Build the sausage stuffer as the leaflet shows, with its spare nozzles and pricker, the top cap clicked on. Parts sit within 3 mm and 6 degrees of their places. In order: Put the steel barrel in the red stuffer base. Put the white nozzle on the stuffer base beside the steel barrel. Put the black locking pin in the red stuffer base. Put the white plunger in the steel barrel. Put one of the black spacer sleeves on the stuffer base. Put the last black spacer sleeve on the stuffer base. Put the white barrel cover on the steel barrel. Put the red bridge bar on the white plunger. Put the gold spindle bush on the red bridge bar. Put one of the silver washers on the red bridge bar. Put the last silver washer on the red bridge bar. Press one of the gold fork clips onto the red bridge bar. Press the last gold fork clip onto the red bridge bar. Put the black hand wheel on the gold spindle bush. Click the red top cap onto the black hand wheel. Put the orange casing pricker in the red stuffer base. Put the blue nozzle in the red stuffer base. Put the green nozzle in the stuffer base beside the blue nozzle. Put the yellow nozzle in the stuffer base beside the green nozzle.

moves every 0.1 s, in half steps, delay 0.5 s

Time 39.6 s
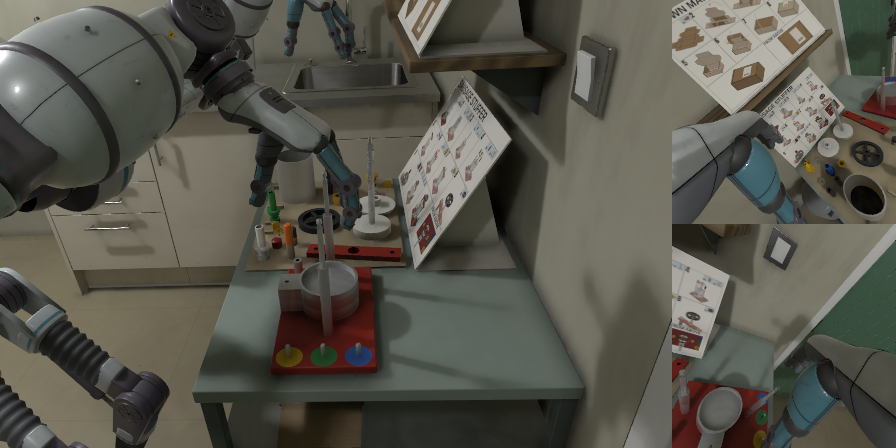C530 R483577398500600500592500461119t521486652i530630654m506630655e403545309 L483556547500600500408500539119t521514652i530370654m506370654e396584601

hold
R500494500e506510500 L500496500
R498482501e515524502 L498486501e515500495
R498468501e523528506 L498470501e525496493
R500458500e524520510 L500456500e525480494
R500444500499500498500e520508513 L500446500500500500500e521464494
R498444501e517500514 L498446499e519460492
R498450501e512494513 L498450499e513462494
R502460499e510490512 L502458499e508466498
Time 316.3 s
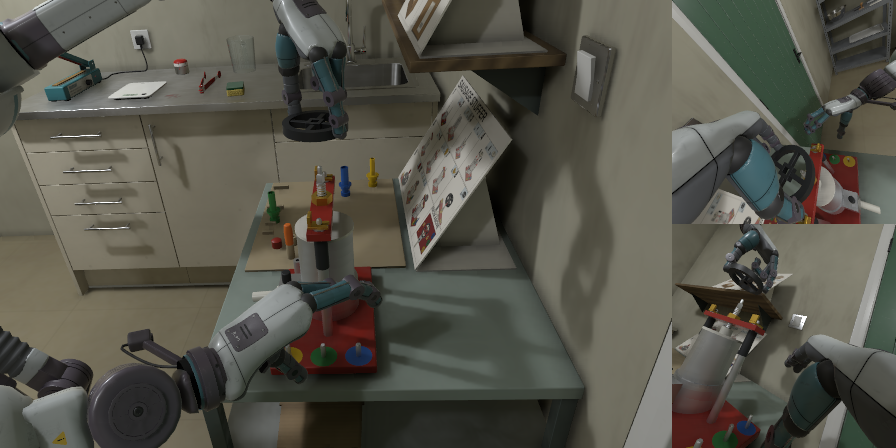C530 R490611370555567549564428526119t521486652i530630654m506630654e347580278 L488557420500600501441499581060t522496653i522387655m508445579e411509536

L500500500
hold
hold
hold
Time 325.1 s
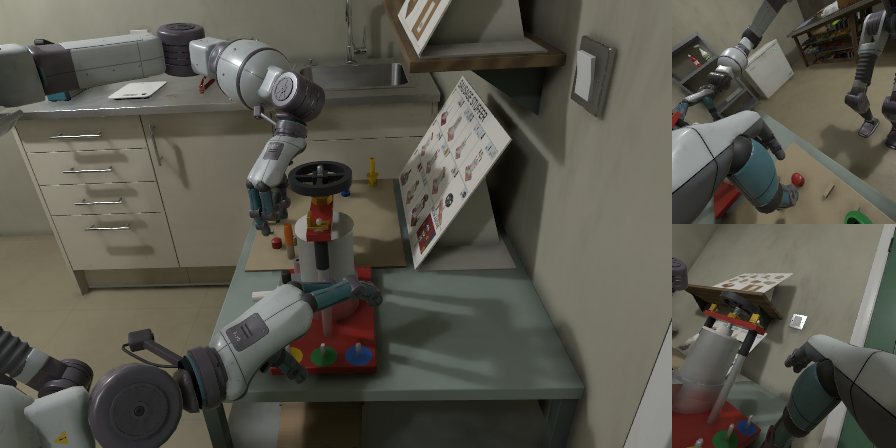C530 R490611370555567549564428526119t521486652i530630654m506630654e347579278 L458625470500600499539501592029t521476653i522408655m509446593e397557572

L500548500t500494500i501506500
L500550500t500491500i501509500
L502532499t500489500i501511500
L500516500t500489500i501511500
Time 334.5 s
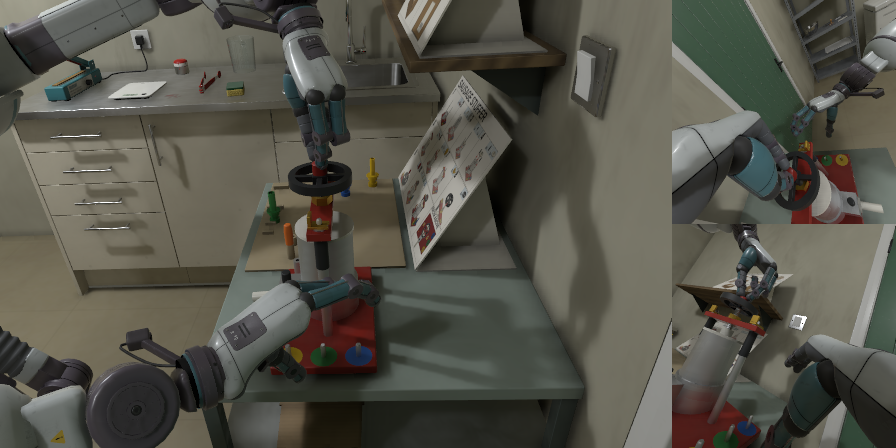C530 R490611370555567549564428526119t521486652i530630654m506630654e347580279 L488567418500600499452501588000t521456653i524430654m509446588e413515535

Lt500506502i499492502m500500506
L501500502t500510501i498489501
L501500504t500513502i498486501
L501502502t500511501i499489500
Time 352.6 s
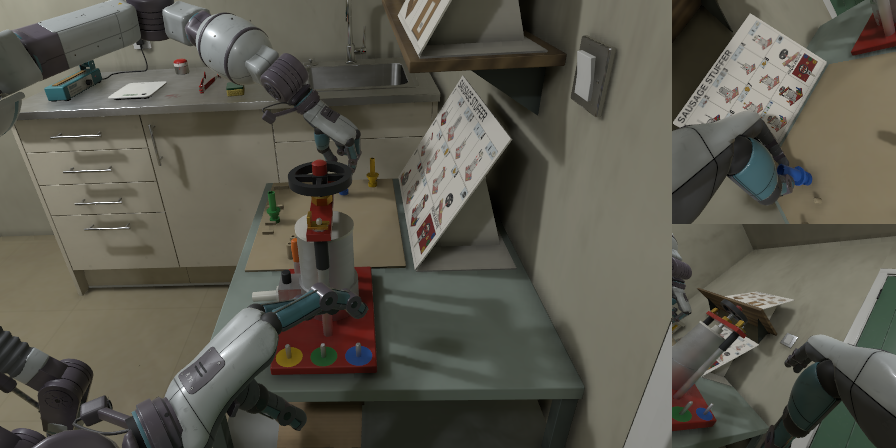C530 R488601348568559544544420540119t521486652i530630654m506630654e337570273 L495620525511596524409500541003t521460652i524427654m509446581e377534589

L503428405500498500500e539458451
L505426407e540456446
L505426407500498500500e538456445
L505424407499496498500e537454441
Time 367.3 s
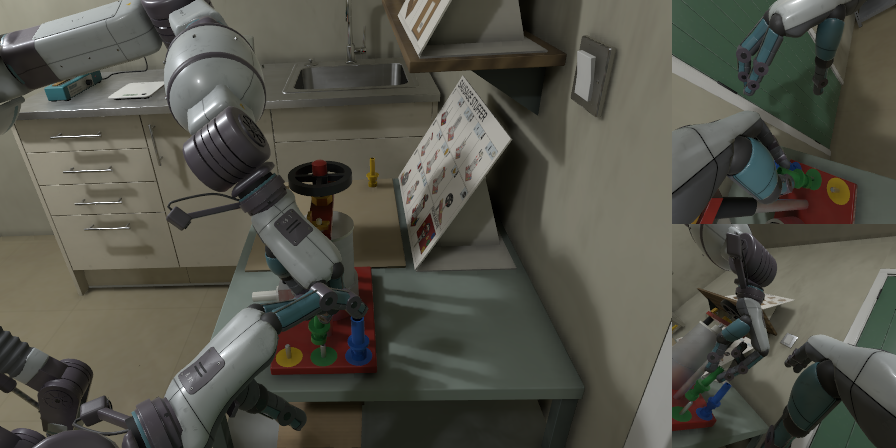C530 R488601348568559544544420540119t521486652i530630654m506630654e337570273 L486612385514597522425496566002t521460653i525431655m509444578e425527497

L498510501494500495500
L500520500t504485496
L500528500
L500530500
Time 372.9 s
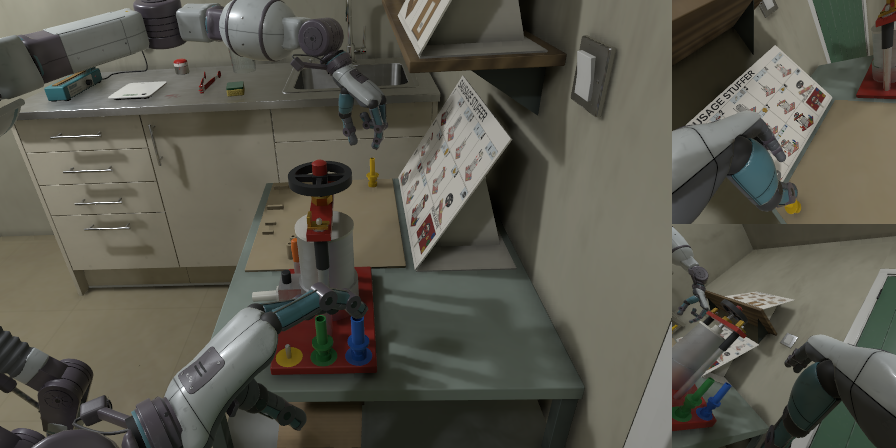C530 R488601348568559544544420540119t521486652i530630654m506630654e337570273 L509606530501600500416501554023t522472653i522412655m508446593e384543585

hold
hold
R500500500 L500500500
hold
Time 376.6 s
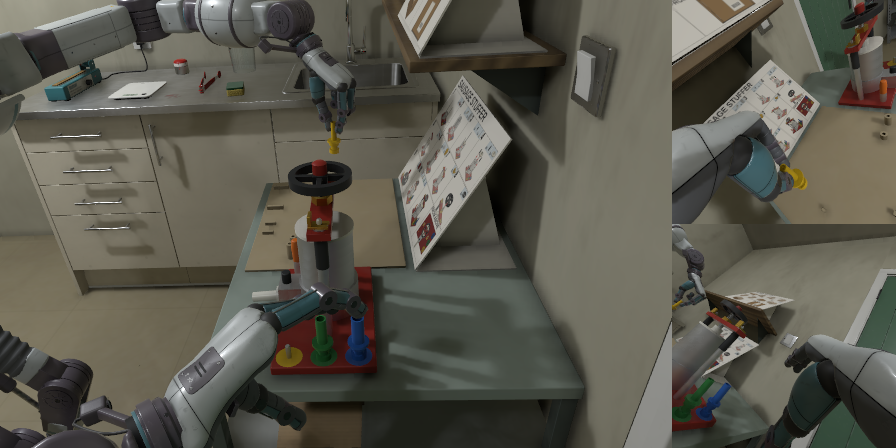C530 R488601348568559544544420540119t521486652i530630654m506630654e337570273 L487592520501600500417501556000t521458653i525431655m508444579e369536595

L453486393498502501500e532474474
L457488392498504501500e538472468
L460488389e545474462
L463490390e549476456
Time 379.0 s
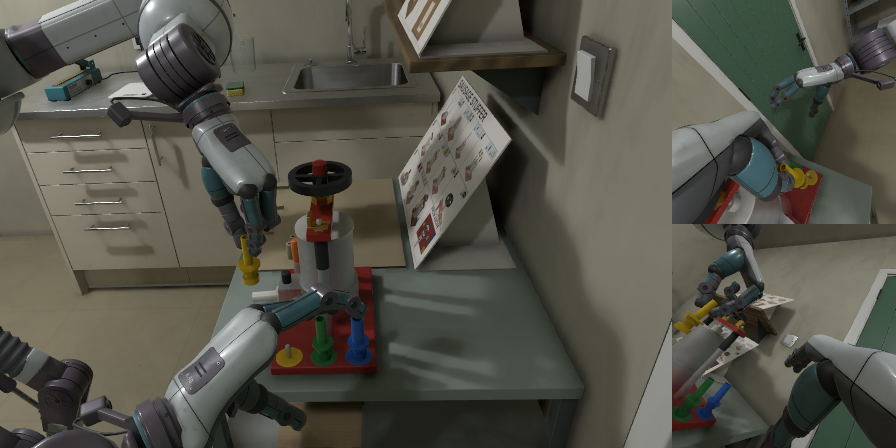C530 R488601348568559544544420540119t521486652i530630654m506630654e337570273 L466593391501600499424501565000t522458653i524431655m508444579e421522519

Lt502490497i501510497
L501500502t501494498i500506498
hold
hold
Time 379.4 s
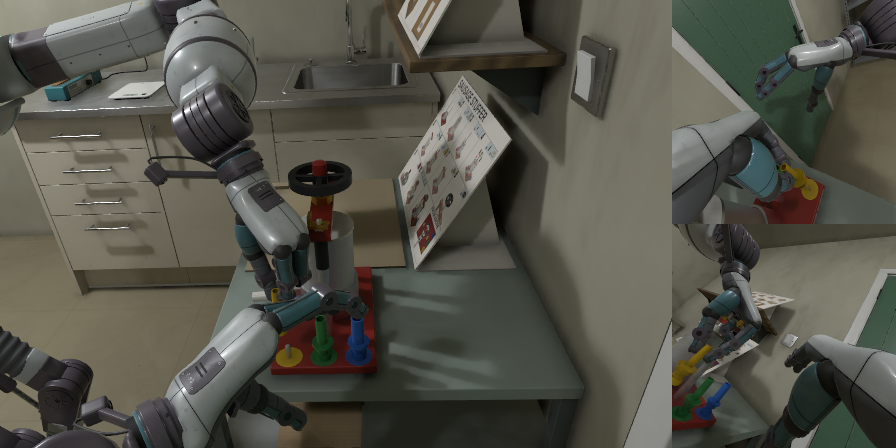C530 R488601348568559544544420540119t521486652i530630654m506630654e337570273 L473609387501600499425502566000t522457653i526431655m508444579e424532514

hold
L501504502501500496500
L501508502500500494500
L500514500500502494500e500500500
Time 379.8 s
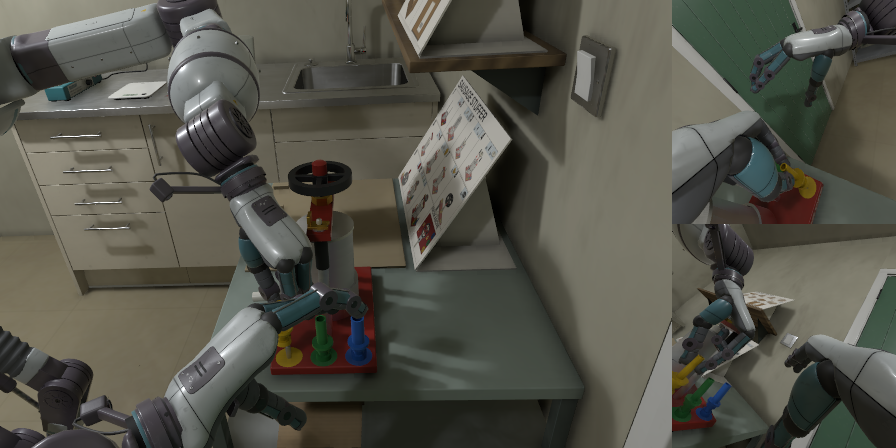C530 R488601348568559544544420540119t521486652i530630654m506630654e337570273 L473612387502600498425503566000t522458653i525430655m508444579e424533514

L502516499500500494500
L502524499
L500530500
L500528500
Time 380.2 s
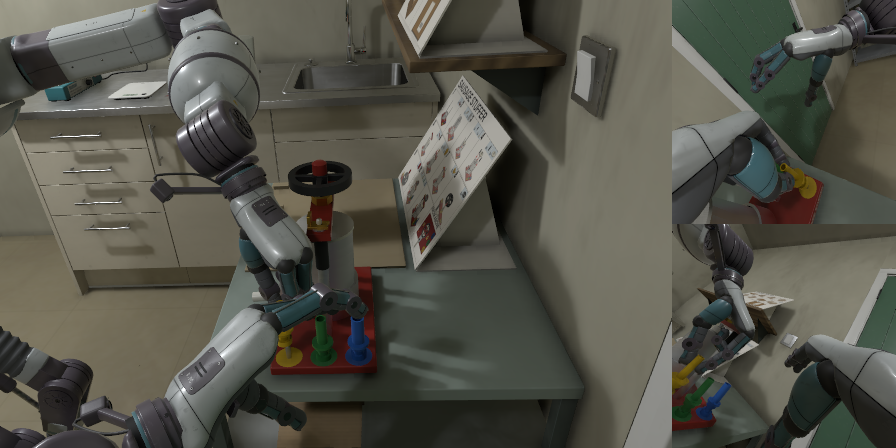C530 R488601348568559544544420540119t521486652i530630654m506630654e337570273 L473612387504600499425504566000t522458653i525431655m508444579e424533514

L502520501
hold
L500504500
hold
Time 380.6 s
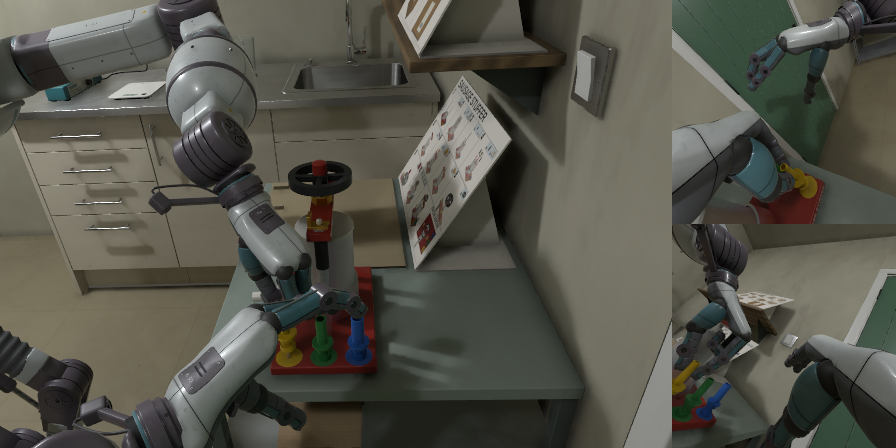C530 R488601348568559544544420540119t521486652i530630654m506630654e337570273 L474616387507600499425506566000t522458653i525431655m508444579e424535514

hold
L500502500t501495499i501505499
Lt500498500i500502500
Lt500501500i500500499
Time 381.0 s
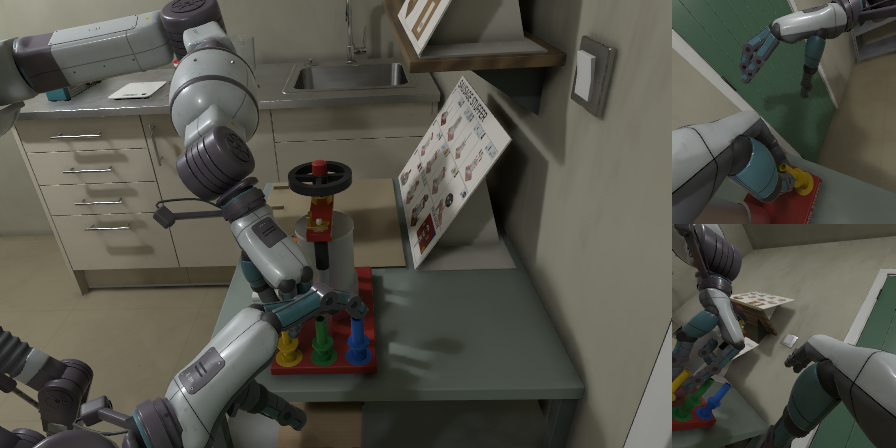C530 R488601348568559544544420540119t521486652i530630654m506630654e337570273 L474620387507600499425506566000t522458653i525431655m508444579e425537514

Li500499500
L500500500t500501500
L500494500t500501500i500499500
L500476500t500503500i499497500e497480503
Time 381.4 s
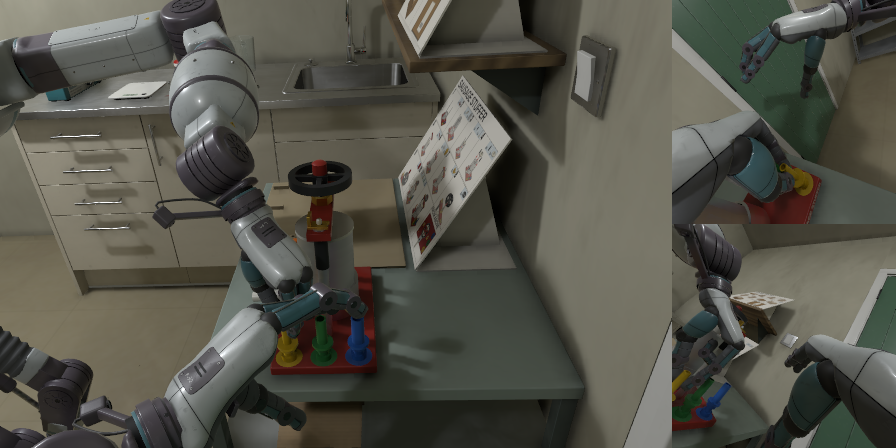C530 R488601348568559544544420540119t521486652i530630654m506630654e337570273 L474620387507600499425506566000t522458653i525430655m508444579e425537514

L498460501t500507500i499492500m500501503e495468504
L492458507500496500500t500510500i498488500m500503505
L482468516500490500500t500511500i499487499m500501509
L467476529501480502500t500507500i499491499m500500505
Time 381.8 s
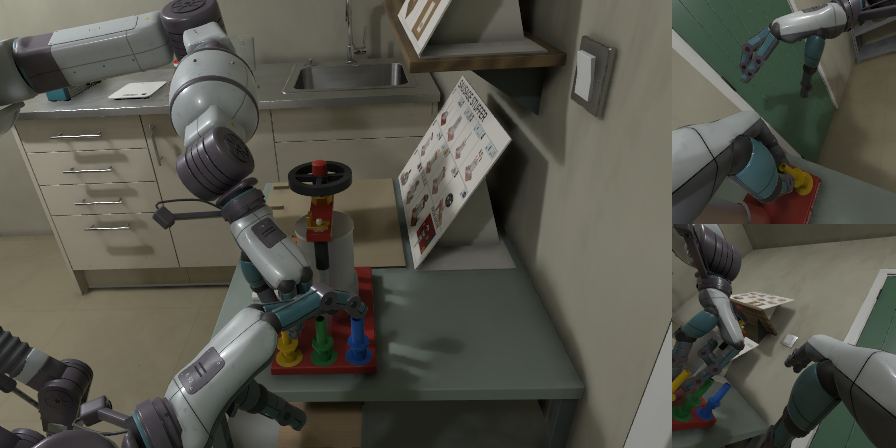C530 R488601348568559544544420540119t521486652i530630654m506630654e337570273 L474620387507600499425506566003t522460653i525429655m508444579e425537514

L454476541502472501500t500503500i499495500m500500504
L448476551502466501500t499500500m500500503e488470529
L448476557502464501500t500499500e487470527
L456478563503462503500m500500503e486468529
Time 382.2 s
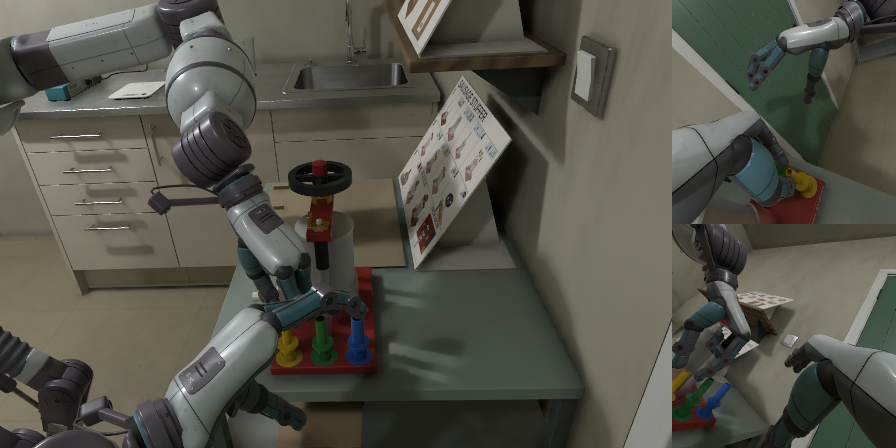C530 R488601348568559544544420540119t521486652i530630654m506630654e337570273 L473613388507600499424506564014t522468653i523420655m508447583e423532515

L464482567501462504500m500500503e485472527
L472488573501462504500
L480488579501462504500m500499502
L486486586501462504500e481484548
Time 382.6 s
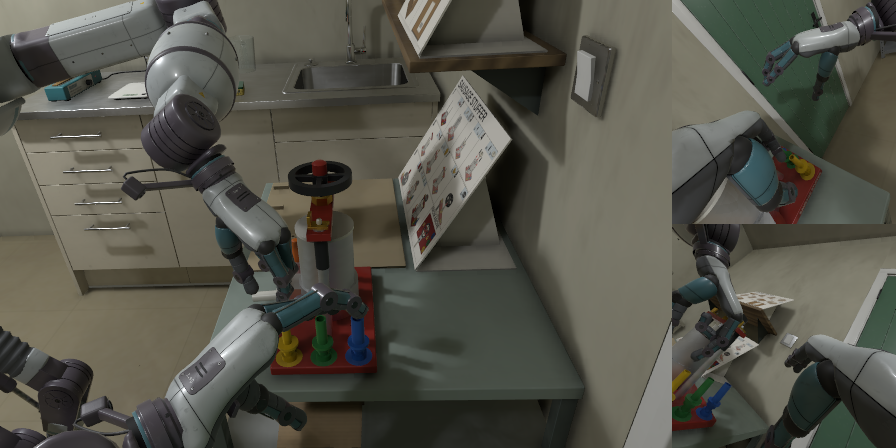C530 R488601348568559544544420540119t521486652i530630654m506630654e337570273 L463608397506600500412506548022t521472653i522412655m509447589e421527522

L489488589499464504500e477482549
L490486591499464504500
L488490587499464504500
L491490567499472504500
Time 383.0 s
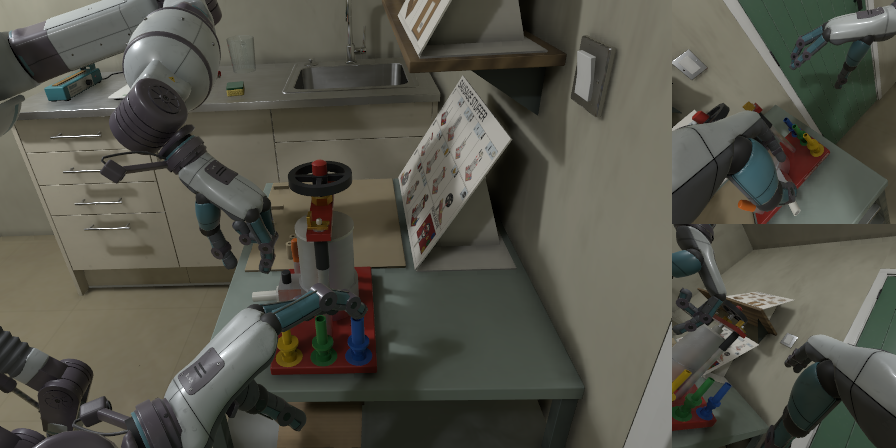C530 R488601348568559544544420540119t521486652i530630654m506630654e337570273 L456605411505600501403504523021t522471653i522412655m509447592e418523529

L495496545501480502500e487492525
L499498523501488502500
hold
hold
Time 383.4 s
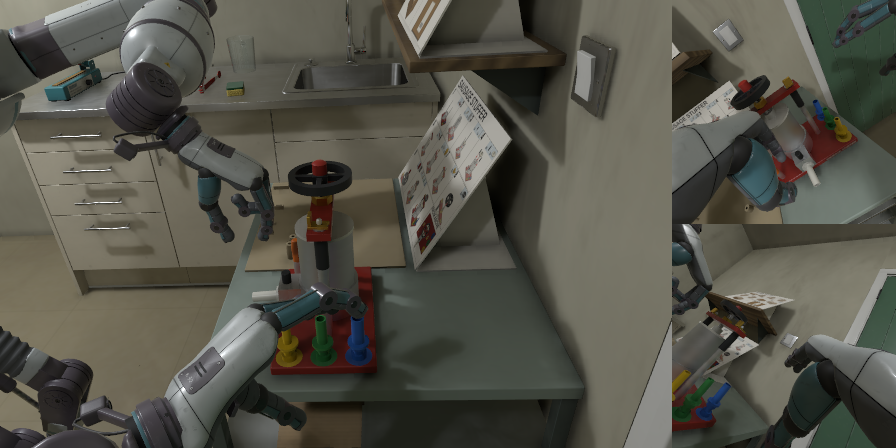C530 R488601348568559544544420540119t521486652i530630654m506630654e337570273 L453602429502600501400502497022t522471653i522412655m509446592e413521541

hold
hold
hold
hold
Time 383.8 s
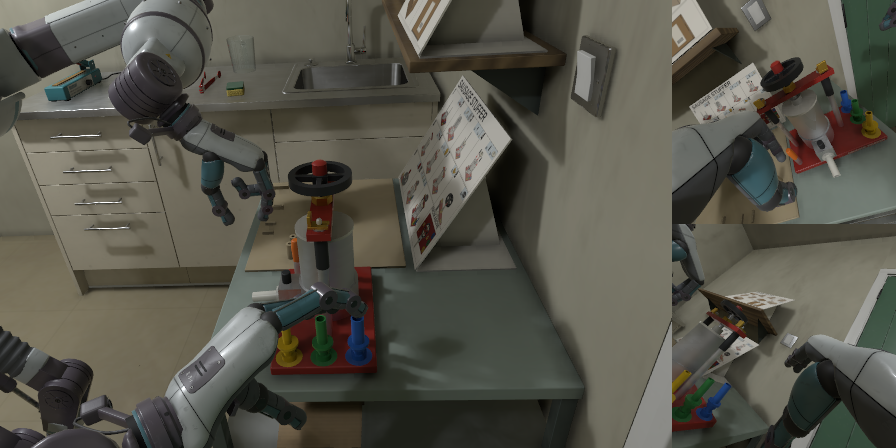C530 R488601348568559544544420540119t521486652i530630654m506630654e337570273 L452601437500600500401500485022t522471653i522412655m509446592e411520544

hold
hold
hold
hold
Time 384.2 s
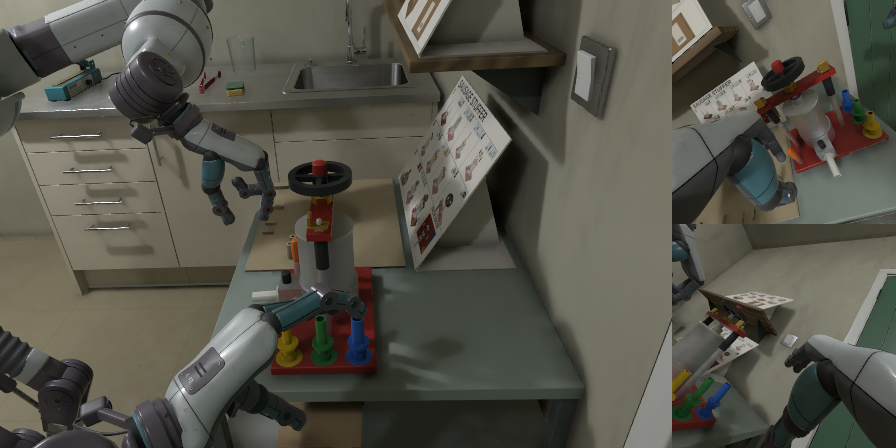C530 R488601348568559544544420540119t521486652i530630654m506630654e337570273 L452601437500600500401500485022t522471653i522412655m509446592e411520544

hold
hold
hold
hold
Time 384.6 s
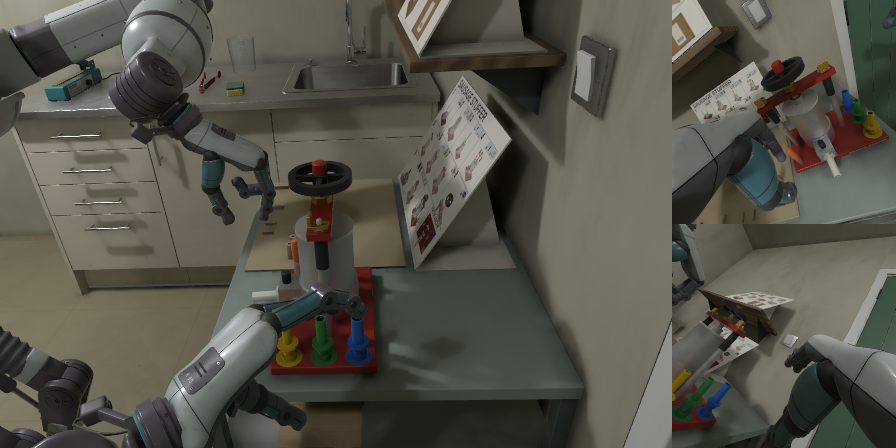C530 R488601348568559544544420540119t521486652i530630654m506630654e337570273 L452601437500600500401500485022t522471653i522412655m509446592e411520544

hold
hold
hold
hold
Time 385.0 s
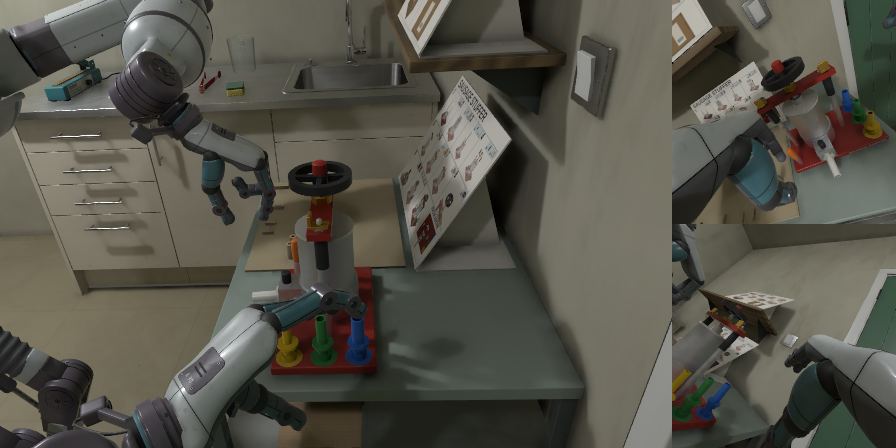C530 R488601348568559544544420540119t521486652i530630654m506630654e337570273 L452601437500600500401500485022t522471653i522412655m509446592e411520544

done
